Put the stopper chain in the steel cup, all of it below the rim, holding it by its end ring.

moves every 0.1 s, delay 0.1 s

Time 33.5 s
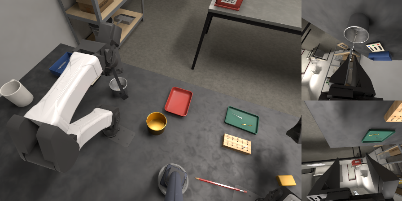C557 R628632305509573568401502511075 L466633371487579560403502477013

L497539501493495499500
L498532500493496499500
L500524500494496499500
L500517499495496498500
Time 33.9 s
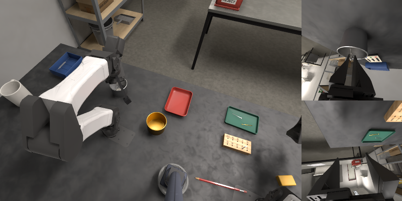C557 R628632305509573568401502511075 L465647372485583553404501471013

hold
L500506499
L501504500499499499500
hold
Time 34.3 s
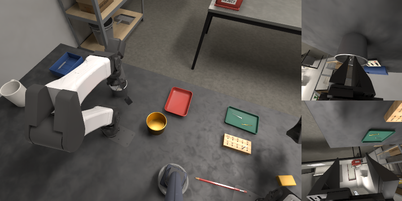C557 R628632305509573568401502511075 L464651372484586549405500469013

hold
hold
L501502500500499499514
hold
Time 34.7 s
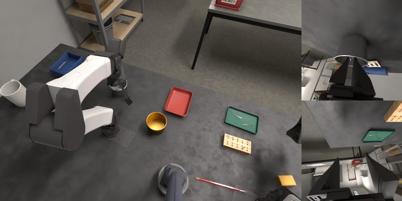C557 R628632305509573568401502511075 L464651371484586548405500469013

hold
hold
L501500500
L501492500
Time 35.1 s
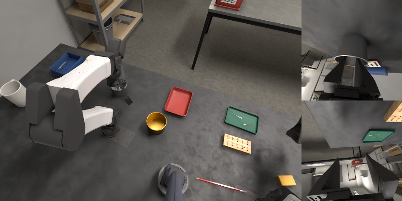C557 R628632305509573568401502511075 L465651371484586548405500468027

L501480499
L504463500
L507450503
L512443504
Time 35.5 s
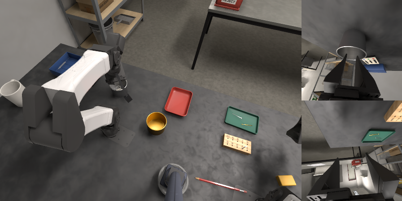C557 R628632305509573568401502511075 L465641371484587547405500468027

L516445505
L520455506
L522465507500500501525
L521475506
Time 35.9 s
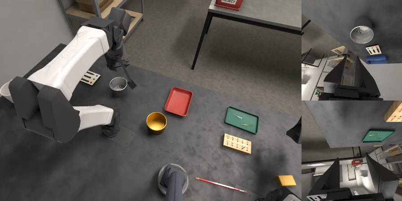C557 R628632305509573568401502511075 L471625373485586548405501468028

L516484505
L509491503
L504495502
hold
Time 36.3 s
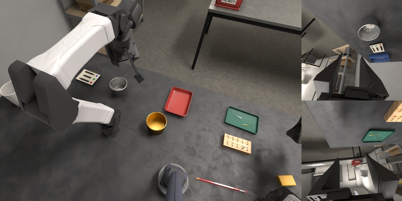C557 R628632305509573568401502511075 L477620374485586548405500469052

hold
hold
hold
hold
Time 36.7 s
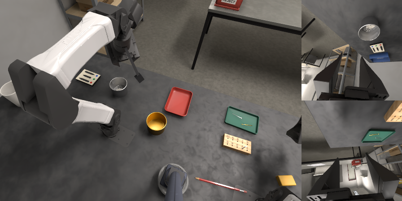C557 R628632305509573568401502511075 L477620374485586548405501469052

hold
hold
hold
hold
